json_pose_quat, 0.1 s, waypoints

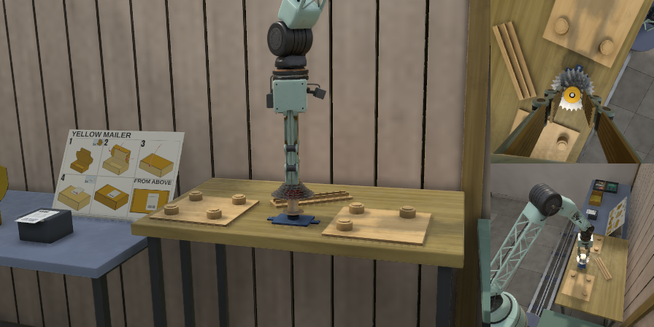R 651 -434 133, 0 0 -100, -25 97 0, 46. Base. Camera 228 912 463, 37 -90 -21, -93 -37 -4
{"arm": {"position": [0.651, -0.434, 0.133], "rotation": [0.001, -0.126, 0.992, 0.000], "gripper": 0.046}, "base": [0.000, 0.000, 0.000]}

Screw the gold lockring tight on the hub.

{"arm": {"rotation": [0.001, -0.296, 0.955, 0.000], "gripper": 0.045}}
